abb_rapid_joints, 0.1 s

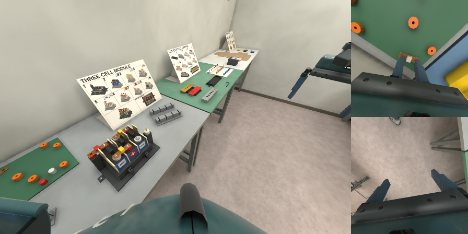R joints 121 63 -101 89 -77 107 -108, 451 -387 297, -1 -1 -100, 71 70 -1, 110. L joints 109 101 -115 62 -89 83 -132, 237 735 69, 0 -1 -100, -100 7 0, 27. Torso joints 411. Base. Camera 113 9 497, 75 8 -66, 10 -99 0
T_ROB_R: MoveAbsJ [120.6,63.0,-100.8,89.0,-76.5,107.3,-107.9], vmax, fine, tool0;
T_ROB_R: g_MoveTo 110.0;
T_ROB_L: MoveAbsJ [108.7,100.6,-115.0,61.6,-89.3,82.9,-132.1], vmax, fine, tool0;
T_ROB_L: g_MoveTo 26.8;
Set_torso [411.3];
Set_base [0.0,0.0,0.0];

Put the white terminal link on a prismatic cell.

T_ROB_L: MoveAbsJ [107.4,97.6,-119.3,55.6,-84.9,78.9,-142.1], vmax, fine, tool0;
